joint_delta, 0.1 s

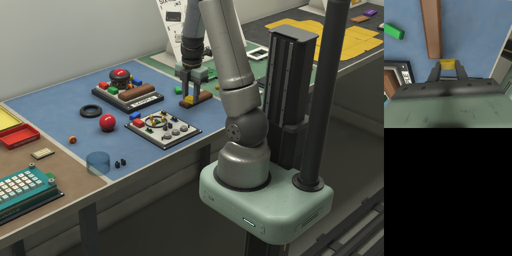R joints 90 22 -29 119 15 43 44, -138 -392 54, 0 0 -100, -13 99 0, 35. Torso joints 447. Base. Camera 1028 763 883, -62 -61 -50, -71 70 3

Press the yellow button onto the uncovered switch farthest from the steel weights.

R433492507513494492610490 B500500500
